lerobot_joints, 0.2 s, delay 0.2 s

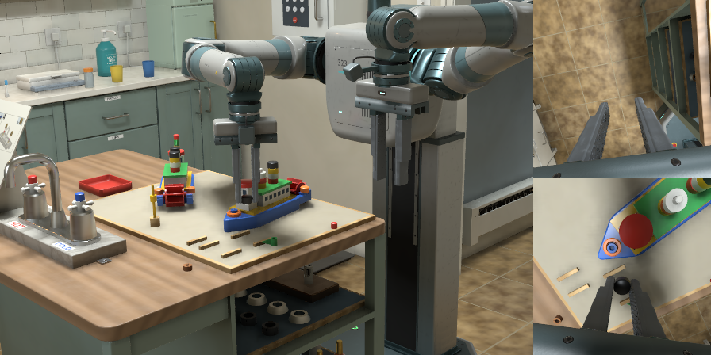R joints 97 -3 -91 68 96 -90 18, 643 130 100, 2 0 -100, -80 59 -1, 24. L joints 128 56 -124 81 -70 92 17, 624 500 210, 0 0 -100, -4 -100 0, 40. Torso joints 628. Base. Camera 1737 1392 611, -65 -71 -27, -73 68 -3
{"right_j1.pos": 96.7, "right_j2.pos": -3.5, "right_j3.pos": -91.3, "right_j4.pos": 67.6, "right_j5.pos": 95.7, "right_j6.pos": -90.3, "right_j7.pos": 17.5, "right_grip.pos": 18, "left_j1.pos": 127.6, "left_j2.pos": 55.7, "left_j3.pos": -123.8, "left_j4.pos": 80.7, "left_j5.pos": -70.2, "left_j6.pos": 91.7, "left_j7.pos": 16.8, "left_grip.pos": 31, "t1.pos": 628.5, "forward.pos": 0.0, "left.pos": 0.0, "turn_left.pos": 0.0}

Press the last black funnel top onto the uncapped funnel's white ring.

{"right_j1.pos": 101.5, "right_j2.pos": 5.8, "right_j3.pos": -88.4, "right_j4.pos": 88.9, "right_j5.pos": 100.9, "right_j6.pos": -93.0, "right_j7.pos": 38.7, "right_grip.pos": 0, "left_j1.pos": 127.6, "left_j2.pos": 55.7, "left_j3.pos": -123.8, "left_j4.pos": 80.6, "left_j5.pos": -70.2, "left_j6.pos": 91.7, "left_j7.pos": 16.8, "left_grip.pos": 31, "t1.pos": 628.5, "forward.pos": -0.1, "left.pos": 0.0, "turn_left.pos": 0.0}
